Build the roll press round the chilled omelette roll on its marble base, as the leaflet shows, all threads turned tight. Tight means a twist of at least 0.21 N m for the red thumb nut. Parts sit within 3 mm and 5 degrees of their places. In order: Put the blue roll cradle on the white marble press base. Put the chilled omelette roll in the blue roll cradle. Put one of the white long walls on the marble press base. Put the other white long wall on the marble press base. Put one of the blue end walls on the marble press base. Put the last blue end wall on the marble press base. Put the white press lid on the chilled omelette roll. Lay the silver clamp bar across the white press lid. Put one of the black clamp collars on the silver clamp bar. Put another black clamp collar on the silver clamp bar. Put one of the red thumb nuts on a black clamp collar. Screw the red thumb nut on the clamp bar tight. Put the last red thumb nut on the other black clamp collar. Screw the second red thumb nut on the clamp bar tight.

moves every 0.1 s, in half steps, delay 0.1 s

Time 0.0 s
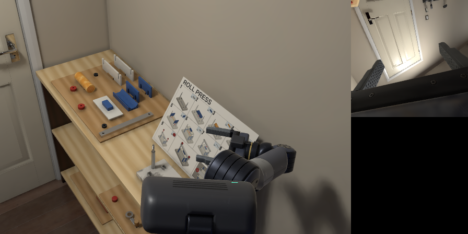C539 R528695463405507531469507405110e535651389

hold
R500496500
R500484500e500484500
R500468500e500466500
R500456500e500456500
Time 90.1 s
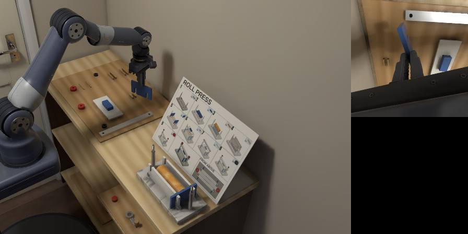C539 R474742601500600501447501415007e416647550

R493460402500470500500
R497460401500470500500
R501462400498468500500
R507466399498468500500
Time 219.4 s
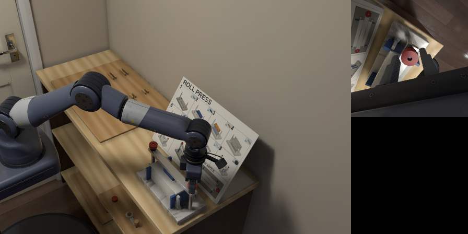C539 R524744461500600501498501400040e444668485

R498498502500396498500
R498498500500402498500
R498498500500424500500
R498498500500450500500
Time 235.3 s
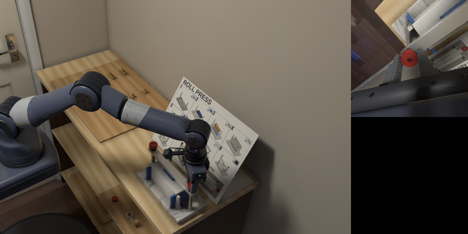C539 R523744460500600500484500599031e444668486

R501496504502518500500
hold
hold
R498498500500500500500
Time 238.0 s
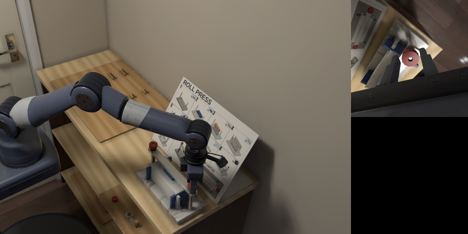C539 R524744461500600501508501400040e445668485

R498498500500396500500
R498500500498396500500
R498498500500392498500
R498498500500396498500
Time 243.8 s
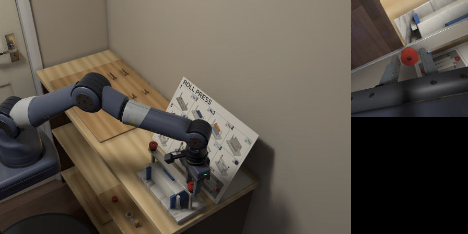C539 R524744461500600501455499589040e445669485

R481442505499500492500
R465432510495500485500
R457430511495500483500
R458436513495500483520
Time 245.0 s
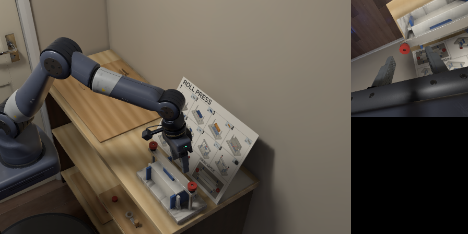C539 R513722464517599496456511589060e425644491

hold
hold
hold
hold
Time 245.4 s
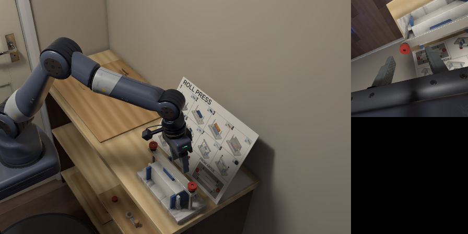C539 R513722464517599496456511589060e425644491

done
